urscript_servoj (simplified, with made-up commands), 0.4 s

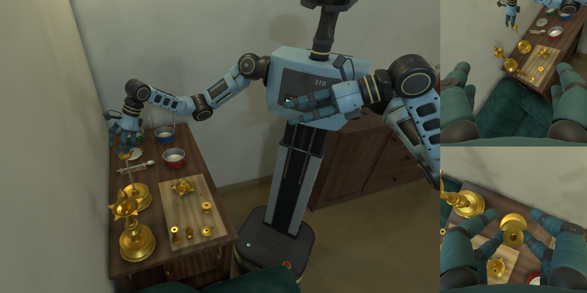R joints 24 38 17 92 30 -96 92, 537 -528 304, 47 -15 -87, -30 -96 1, 42, tips 19 -29 131, 19 29 131, -19 17 133, -19 -18 133. L joints 66 40 -26 117 -79 82 -125, 425 48 571, 19 -83 -53, -91 6 -42, 112, tips 19 66 131, 19 -66 131, -19 -66 131, -19 66 131. Torso joints 812. Base. Camera 980 155 867, -69 -40 -60, -52 86 2
right: servoj([0.4188, 0.6716, 0.2942, 1.6085, 0.5194, -1.6670, 1.6055])
right: rq_move(158)
right: set_thumb([0.019, -0.029, 0.131])
right: set_index([0.019, 0.029, 0.131])
right: set_middle([-0.019, 0.017, 0.133])
right: set_ring([-0.019, -0.018, 0.133])
left: servoj([1.1473, 0.6917, -0.4608, 2.0444, -1.3852, 1.4349, -2.1852])
left: rq_move(0)
left: set_thumb([0.019, 0.066, 0.131])
left: set_index([0.019, -0.066, 0.131])
left: set_middle([-0.019, -0.066, 0.131])
left: set_ring([-0.019, 0.066, 0.131])
set_torso([0.812])
set_base([0.000, 0.000, 0.0000])

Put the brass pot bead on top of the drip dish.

right: servoj([0.3164, 0.6330, 0.2970, 1.5754, 0.5038, -1.5313, 1.5972])
right: rq_move(159)
right: set_index([0.019, 0.030, 0.131])
right: set_middle([-0.019, 0.005, 0.129])
right: set_ring([-0.019, -0.005, 0.129])
left: servoj([1.1456, 0.6927, -0.4596, 2.0452, -1.3845, 1.4347, -2.1861])
set_base([0.000, 0.000, 0.0001])
